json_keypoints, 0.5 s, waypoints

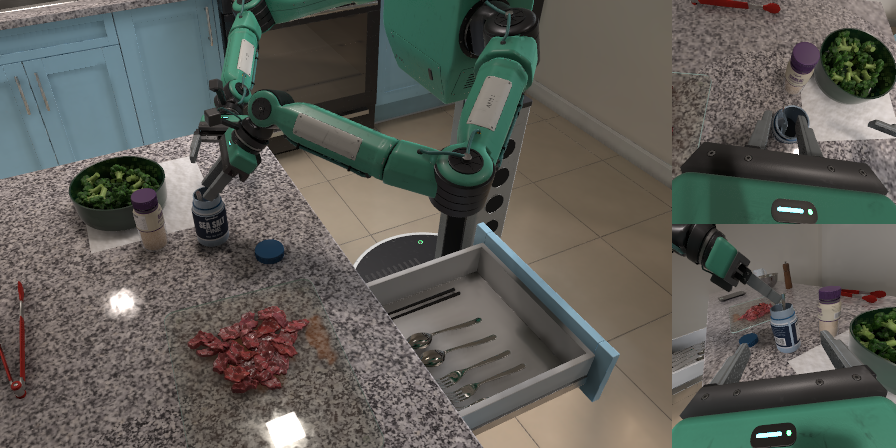R 669 49 246, 46 87 -15, 88 -47 0, 100. L 727 192 276, 64 -14 -76, -21 -98 0, 35. Camera 914 1174 994, -33 -69 -64, -90 43 0
{"right": {"points": [613.3, -56.3, 264.1, 615.6, 76.8, 246.6, 722.0, 20.4, 246.2]}, "left": {"points": [649.9, 208.7, 367.2, 720.8, 165.3, 276.5, 732.3, 218.6, 276.4]}}

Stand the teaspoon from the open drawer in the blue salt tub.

{"right": {"points": [613.1, -56.4, 264.3, 615.5, 76.7, 246.7, 721.8, 20.3, 246.4]}, "left": {"points": [572.3, 224.8, 410.6, 639.8, 164.4, 320.2, 658.5, 251.9, 319.9]}}
